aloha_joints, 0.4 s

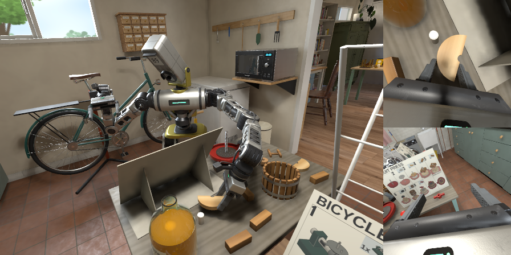R joints -13 51 74 144 -80 88 9, 305 -337 294, 85 34 -41, 35 -93 -3, 110. L joints 78 26 -72 41 -79 83 -77, 610 188 53, 2 -47 -88, -100 -1 -1, 51. Torso joints 274. Base. Camera 1153 150 570, -92 -8 -39, -6 100 -6
[1.368, 0.454, -1.248, 0.724, -1.387, 1.454, -1.349, 0.47, -0.223, 0.899, 1.297, 2.508, -1.401, 1.532, 0.158, 1.00, 0.274, 0.000, 0.000, 0.000]

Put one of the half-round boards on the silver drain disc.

[1.456, 0.659, -1.255, 1.000, -1.414, 1.597, -1.460, 0.43, -0.223, 0.898, 1.298, 2.508, -1.401, 1.532, 0.158, 1.00, 0.274, 0.000, 0.000, 0.000]
